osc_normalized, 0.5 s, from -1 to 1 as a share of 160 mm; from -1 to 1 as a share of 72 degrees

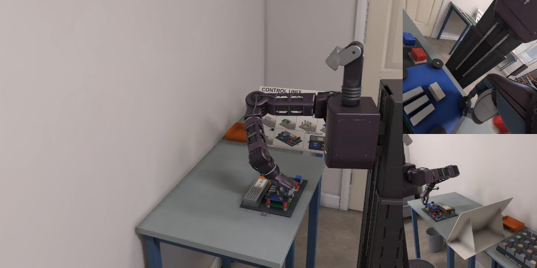R 262 38 62, 0 0 -100, -100 1 0, 7, tips 8 26 104, 13 54 105, 6 38 53, -8 36 47, -18 35 43. Base. Camera 288 1503 992, 17 -90 -41, -98 -17 -5

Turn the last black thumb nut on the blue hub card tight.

[-0.002, 0.013, -0.006, 0.003, 0.003, 0.027, 1.00, 0.000, 0.000, 0.000, 0.000, 0.000, 0.000, 0.000, 0.000, 0.000, 0.000, 0.000, 0.000, 0.000, 0.000, 0.000, 0.000, 0.000, 0.000]
